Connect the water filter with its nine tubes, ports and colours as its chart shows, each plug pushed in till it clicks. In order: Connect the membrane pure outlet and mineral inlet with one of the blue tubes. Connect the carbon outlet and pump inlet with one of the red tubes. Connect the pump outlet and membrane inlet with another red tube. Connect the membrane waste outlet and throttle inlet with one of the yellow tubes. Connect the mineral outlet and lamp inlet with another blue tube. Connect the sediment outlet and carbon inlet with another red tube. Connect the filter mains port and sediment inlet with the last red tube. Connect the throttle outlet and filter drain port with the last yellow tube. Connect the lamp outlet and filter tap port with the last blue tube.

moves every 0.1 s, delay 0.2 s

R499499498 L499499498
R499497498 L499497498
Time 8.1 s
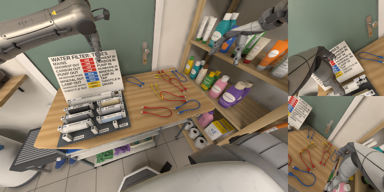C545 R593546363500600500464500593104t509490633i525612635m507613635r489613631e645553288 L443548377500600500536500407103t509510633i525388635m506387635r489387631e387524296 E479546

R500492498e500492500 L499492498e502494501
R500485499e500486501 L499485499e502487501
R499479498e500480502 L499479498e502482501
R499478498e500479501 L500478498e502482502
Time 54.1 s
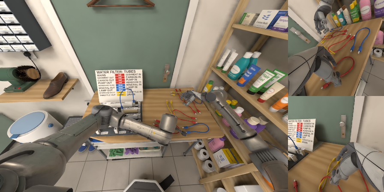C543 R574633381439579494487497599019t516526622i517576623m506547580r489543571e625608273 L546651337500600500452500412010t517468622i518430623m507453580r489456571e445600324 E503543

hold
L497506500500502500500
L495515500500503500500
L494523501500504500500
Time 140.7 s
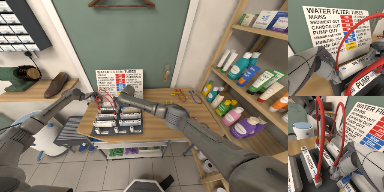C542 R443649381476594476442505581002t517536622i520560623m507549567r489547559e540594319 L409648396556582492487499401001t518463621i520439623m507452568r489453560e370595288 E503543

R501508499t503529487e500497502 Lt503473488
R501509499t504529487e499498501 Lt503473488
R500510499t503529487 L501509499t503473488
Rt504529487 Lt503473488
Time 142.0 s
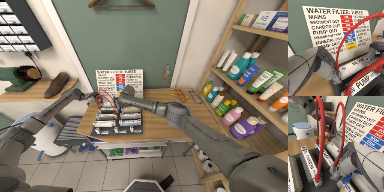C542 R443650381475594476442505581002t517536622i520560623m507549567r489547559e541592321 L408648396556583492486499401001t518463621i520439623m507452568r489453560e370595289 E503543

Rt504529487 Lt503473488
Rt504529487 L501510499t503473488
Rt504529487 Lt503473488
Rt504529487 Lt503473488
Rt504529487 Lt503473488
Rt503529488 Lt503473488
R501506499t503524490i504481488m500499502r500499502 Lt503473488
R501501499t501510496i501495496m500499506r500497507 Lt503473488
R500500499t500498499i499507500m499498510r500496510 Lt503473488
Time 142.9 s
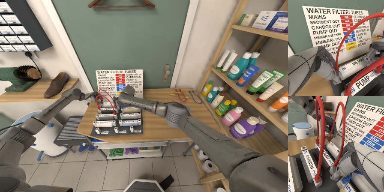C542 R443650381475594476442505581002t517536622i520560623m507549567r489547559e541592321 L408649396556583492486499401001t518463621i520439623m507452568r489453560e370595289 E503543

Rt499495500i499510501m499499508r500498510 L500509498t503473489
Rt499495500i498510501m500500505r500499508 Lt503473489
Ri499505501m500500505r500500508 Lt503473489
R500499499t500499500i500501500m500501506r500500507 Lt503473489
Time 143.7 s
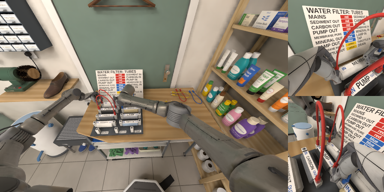C542 R443648381476594476442505581012t517531622i518571624m507547581r489543574e542591321 L409649396556582492486499401001t517463621i520439623m507452568r489453560e370595288 E503543

Rr500501500 Lt503473489
Rm500500499r500500499 Lt503473489
Rt501504500i501496500m500499498r500500498 Lt503473488
Ri501495500 Lt503473488
Rt501504500i501495500r500500499 Lt503473488
Rt501504500i500495500m500500499 Lt503473489
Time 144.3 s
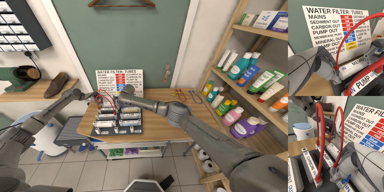C542 R443647380475594476442505581010t517532622i518569624m507547582r489544573e542591321 L409649396556582492486499401001t517463621i520439623m507452568r489453560e370595288 E503543

Rt500499500i500495500 Lt503473489
Rt500499500i500495500 Lt503473489
Rt500503499i500497498 Lt503473488
Rt501515496i502488493m500500497r500500498 Lt503473488
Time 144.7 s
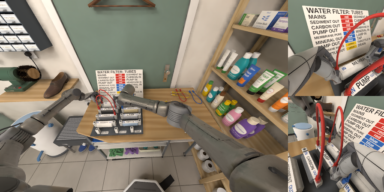C542 R443647380475594476442505581004t517535622i519563624m507547580r489544572e542591321 L409649396556582492486499401001t517463621i520439623m507452568r489453560e370595288 E503543

Rt503524491i505479487r500500497 Lt503473488
Rt503527488i505476484m500500496r500500497 Lt503473489
Rt503527488m500500496r500500497 Lt503473489
Rt503527488i505476484r500500497 Lt503473489
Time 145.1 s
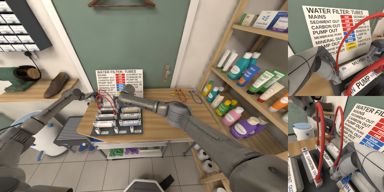C542 R443647380475594476442505581001t517537622i519561623m507547578r489544569e542591320 L409649395556582492486499401001t517463621i520439623m507452568r489453560e370595288 E503543

Rt503527488i505475484m500500497r500500497 Lt503473488
Rt503527488m500500497r500501497 Lt503473488
Rt503527487m500500497r500501497 Lt503473488
Rt503527487m500500497r500501497 Lt503473489
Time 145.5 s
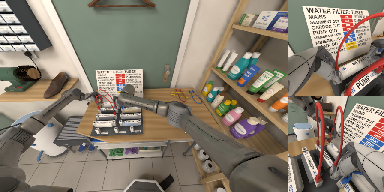C542 R443647380476594476442506581001t518538622i520561623m507547575r489544566e542591320 L409649395556582492486499401001t517463621i520439623m507452568r489453560e370595288 E503543

Rt503527487m500500497r500501497 Lt503473489
Rt503527487m500500497 Lt503473489
R500502500t503527487m500500497r500501498 Lt503473488
R500505500t503527487m500500497 Lt503473488
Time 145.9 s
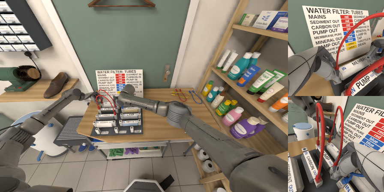C542 R443647380475594476441506581001t518537622i519561623m507548572r489546562e542591320 L409649395556582492486499401001t517463621i520439623m507452568r489453560e370595288 E503543

R500507500t503527487m500501497 Lt503473488
R500509500t503527488 Lt503473489
R501509500t503527488 Lt503473489
R501510500t503528488 Lt503473488
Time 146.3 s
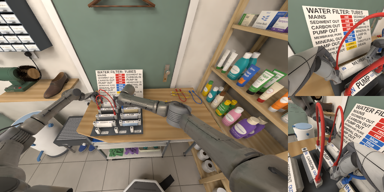C542 R443648381475594476441505581002t518537621i519561623m507548569r489547561e542592321 L408649396556583492486499401001t518463621i520439623m507452568r489453560e370595288 E503543

Rt503528488 Lt503473488
Rt503528488 Lt503473488
Rt503528488 Lt503473488
Rt503528487 Lt503473489
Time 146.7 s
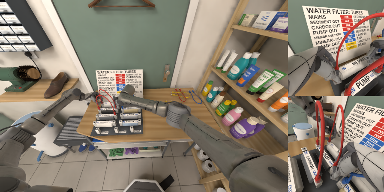C542 R443648381475594476441505581002t517537622i519561623m507549568r489547560e541592321 L408649396556583492486500401001t518463621i520439623m507452568r489453560e370595289 E503543

Rt503528487 Lt503473489
R500504499t503525489i505478486m500499501r500499501 L501506498t501486495i502513493
R500502499t501514495i502490494m500499505r500498505 L501501498t500500499i500501500
R501501499t500500499i500504500m500497509r500496508 L501499498t500501500i500499500
R501500499t499495500i498509501m500499510r500498507 Lt500501500
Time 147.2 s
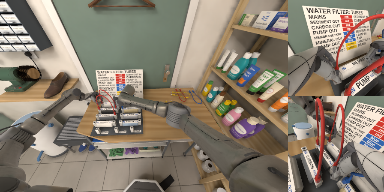C542 R443649381476594476441506581002t517537622i519561623m507549568r489547560e541592320 L409649396556583492486499401001t517463621i520439623m507452568r489453560e370595288 E503543

Rt499495501i498511502m499500508r500499508 Lt500501500
Rr500500508 L501498498t500501500i500499500
Ri500502500m499501504r500500507 Lt499504500i499497500
Rt500501500i500499500 Li499496499
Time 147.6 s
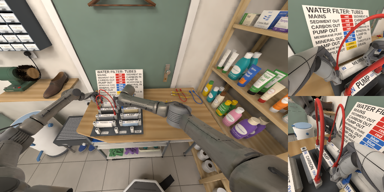C543 R443649380476594476442506581011t517531622i518570624m507547579r489543569e543592319 L409648394556582491486499401004t517465621i520437623m507452568r489453560e370594286 E503543

R503498499t500501500 L499496499t500501500
R505494501 L496491500i500497500m500501504r500501503
R509484504m500500501r500500501 L490481501t500500501i500498501m500501507r500501505
R516472509r499500500 L483469502i499498501m500502508r500501506
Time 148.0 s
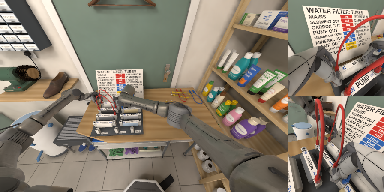C543 R444648380476594476442506581011t517532622i518571624m506547582r489543574e543592319 L409648394556582491486499401009t517468621i519433622m507452568r489453560e370594286 E503543

R518458510m501500500r500500498 L484454501m500500507r500501506
R514445507r500500497e514471515 L491441500m500500505r500501505
R510434502m500500499 L508436498501502501500r500501504
R510430498500500500500m500500498 L527439497503505502500r500501503
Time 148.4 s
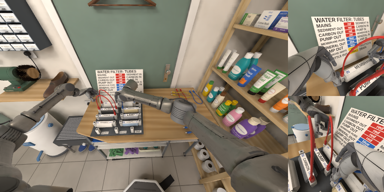C543 R449638383475594476442506581011t517532622i518571624m506547582r489543574e549588322 L403636395556582491486499401010t517468622i518431623m507454577r489455567e367588286 E503543

R521436495500502498500 L547456495506508504500e500486510
R538448491499505497500 L562475495507510505500
R554465489499507496500 L571489495508512506500m500500501
R564481487500508495500e554494497 L575496495508514507500
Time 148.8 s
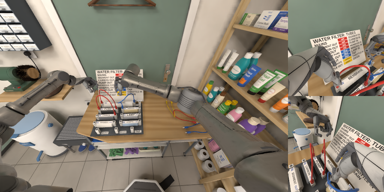C543 R454611384476594477443505582011t517532623i518570624m507547580r489543572e558575328 L413612395552585492480503402010t517468622i518430623m507453579r489456571e363578287 E503543

R568493486500509495500e556498492 L575498494508514507500
R569497485500509495500 L574499494508514506500
R569498485500509495500 L573498494508514506500
R569499485500509494500 L573499493507514506500
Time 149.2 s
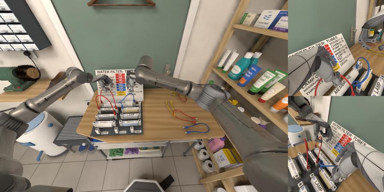C543 R479602379479596481454508589011t517532623i518570624m507547580r489543572e580572326 L442610393542591493462511408010t517468622i518430623m507454580r489456571e369581296 E503543

R569500485500509494500 L574499493506514507500
R569500485501509494500 L573499494506514507500
R570499485501510495500e550492472 L573498494506514507500
R569499485501510495500 L573498494505514507500
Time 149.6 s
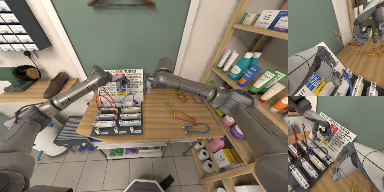C543 R507602373483597485467509594011t517532623i518570624m507547580r489543572e603573318 L472610391532595494442515420010t517468622i518430623m507454580r489456571e383586309 E503543

R568503485501510495500 L574498494505514507500
R566510486501510495500 L573498494505514507500
R562520487501510495500 L572499494504515507500
R555531488502510495500 L571499494504515507500
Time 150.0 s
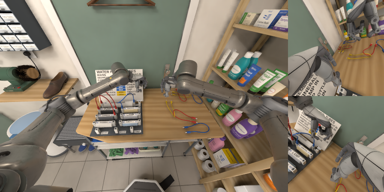C543 R536602368487599490482508598011t517532623i518570624m507547580r489543572e623570304 L502610389520598496425513435010t517468622i518430623m507454580r489456571e404585323 E503543

R547541489502510495500 L571500494504514507500
R539549490502510496500e514519470 L571502495503514507500
R533552492502510496500 L565513495502513506500
R529553492502509496500 L555528495502511505500
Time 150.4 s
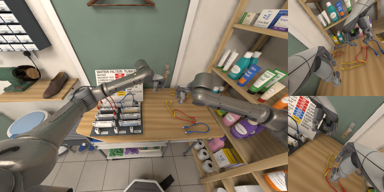C543 R560614363493600494497506600011t517532623i518570624m507547580r489543572e636573288 L532610387508600498412506453010t517468622i518430623m507454580r489456571e430579333 E503543

R524551493502508496500 L539544496502508503500
R519548494503508497500 L520556498e531518489
R513541495503507497500 L505561500
R505530497502505498500 L499558500
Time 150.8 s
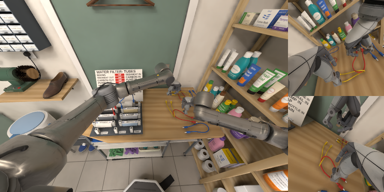C543 R572637361497600497511503599011t517532623i518570624m507547580r489543572e638583277 L556621385499600499405499469010t517468622i518430623m507454580r489456571e456576334 E503543

R500517499 L498548499
R499507499 L498535499
L498520499
L497508499
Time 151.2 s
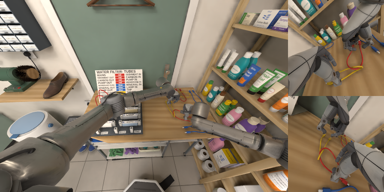C543 R577650360499600500518501598011t517532623i518570624m507547580r489543572e637592272 L558645385499600499405499470010t517468622i518430623m507454580r489456571e463586329 E503543

hold
L498499499500500500500
hold
hold
